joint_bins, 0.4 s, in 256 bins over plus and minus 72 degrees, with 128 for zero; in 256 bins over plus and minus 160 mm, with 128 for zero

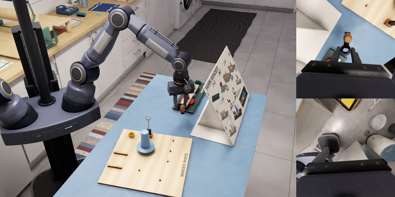R joints 14 3 -4 79 -19 91 -19, 375 -424 1169, 0 0 -100, 0 -100 0, 110. L joints 33 22 -14 85 -10 59 -58, 373 551 957, 0 0 -100, -29 -96 0, 34. Torso joints 519. Base. Camera 1341 -19 1768, -76 32 -57, 41 91 -4

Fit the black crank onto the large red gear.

128 128 128 128 128 128 128 255 147 127 131 123 131 131 81 57 128 128 128 128
